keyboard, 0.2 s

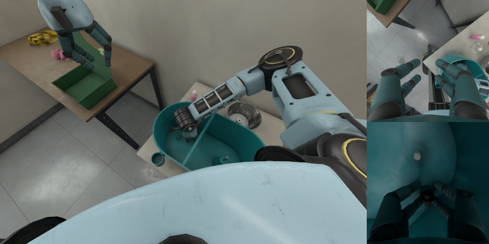R 42 584 251, 16 97 18, -7 -17 98, 24, tips 19 -20 131, 19 20 131, -19 14 132, -19 -15 132. L -239 218 318, 0 100 0, 96 0 29, 28, tips 19 22 131, 19 -22 131, -19 -22 131, -19 22 131. Base. Camera 611, 0 88 48, 100 0 0

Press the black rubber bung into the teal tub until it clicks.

R> middle 0 -6 -3 ring 0 7 -3
